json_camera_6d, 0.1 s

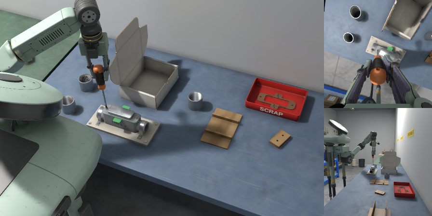R -206 -117 1514, 5 69 72, 100 -1 -6, 31. Base. Camera 1249, -5 -69 -72
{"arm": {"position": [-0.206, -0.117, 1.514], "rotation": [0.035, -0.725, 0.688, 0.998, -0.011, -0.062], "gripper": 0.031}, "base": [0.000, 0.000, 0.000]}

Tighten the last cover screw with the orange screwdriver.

{"arm": {"position": [-0.206, -0.117, 1.515], "rotation": [-0.453, -0.625, 0.635, 0.890, -0.358, 0.282], "gripper": 0.000}, "base": [0.000, 0.000, 0.000]}
